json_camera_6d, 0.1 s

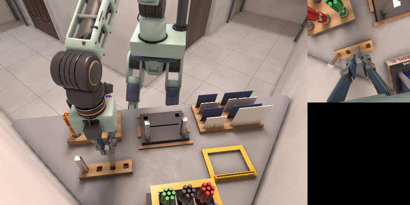R -136 134 530, 0 68 73, 100 -5 4, 15. Base. Camera 625, 0 -68 -73
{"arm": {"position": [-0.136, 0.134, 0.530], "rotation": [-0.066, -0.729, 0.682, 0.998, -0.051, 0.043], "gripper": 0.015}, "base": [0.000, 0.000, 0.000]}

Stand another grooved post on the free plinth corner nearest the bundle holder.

{"arm": {"position": [-0.126, 0.115, 0.540], "rotation": [0.082, -0.728, 0.681, 0.997, 0.058, -0.058], "gripper": 0.000}, "base": [0.000, 0.000, 0.000]}
